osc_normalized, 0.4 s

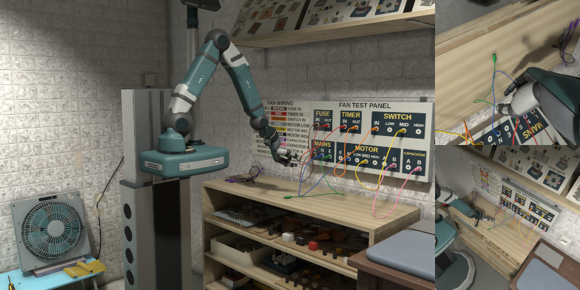R 244 472 162, 71 58 -39, -63 28 -73, 13, tips 15 27 124, 15 66 125, 7 44 74. Base. Camera 1241 -838 457, -75 65 -14, 66 75 -1

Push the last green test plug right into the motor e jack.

[-0.027, -0.051, -0.051, 0.043, 0.233, -0.272, 0.73, 0.000, 0.000, 0.000, 0.000, 0.000, 0.000, 0.000, 0.000, 0.000, 0.000, 0.000, 0.000]
